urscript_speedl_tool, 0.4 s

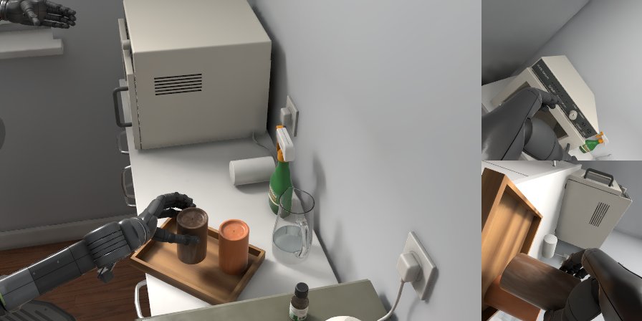R -84 887 884, 89 38 23, -25 0 97, 61, tips 16 7 125, 21 82 125, 4 82 125, -12 81 122, -28 79 109. L -488 675 1456, 79 8 -61, -60 -14 -79, 96, tips 15 12 123, 21 -106 124, 4 -106 125, -13 -107 122, -28 -104 102. Camera 1027, 2 62 78, 100 -3 0

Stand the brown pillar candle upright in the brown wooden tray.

speedl(in_tool([0.023, -0.054, 0.013, 0.01, 0.00, 0.01]), a=5) # right
rq_move(134) # right
set_thumb([0.000, 0.000, 0.000]) # right
set_index([0.000, 0.000, 0.000]) # right
set_middle([0.000, 0.000, 0.000]) # right
set_ring([0.000, 0.000, 0.000]) # right
set_little([0.000, 0.000, 0.000]) # right
speedl(in_tool([0.000, 0.000, 0.000, 0.00, 0.00, 0.00]), a=5) # left
rq_move(0) # left
set_thumb([0.000, 0.000, 0.000]) # left
set_index([0.000, 0.000, 0.000]) # left
set_middle([0.000, 0.000, 0.000]) # left
set_ring([0.000, 0.000, 0.000]) # left
set_little([0.000, 0.000, 0.000]) # left
